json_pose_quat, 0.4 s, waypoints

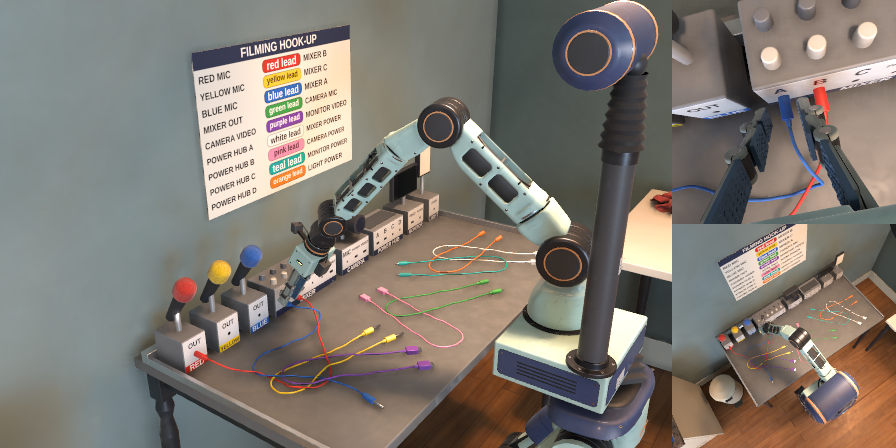R 675 125 71, 51 1 -86, 3 -100 1, 32. Base. Camera -361 1251 899, 57 -73 -39, -79 -61 -3
{"arm": {"position": [0.675, 0.125, 0.071], "rotation": [0.002, -0.965, -0.016, -0.263], "gripper": 0.032}, "base": [0.000, 0.000, 0.000]}

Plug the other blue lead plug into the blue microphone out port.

{"arm": {"position": [0.615, 0.146, 0.096], "rotation": [0.058, -0.940, -0.224, -0.252]}}
